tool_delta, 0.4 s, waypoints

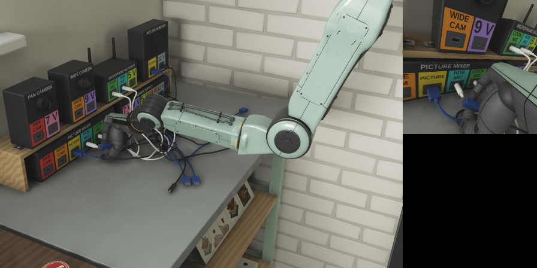R -256 697 1228, -41 91 3, -33 -18 93, 1, tips 22 38 129, 25 63 131, 8 53 82, -14 48 73. Base. Camera 707, 1 46 89, 100 -2 0

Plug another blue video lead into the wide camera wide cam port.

R497496491500500500499t500506498i501493496m500500495r500502496 B500500500
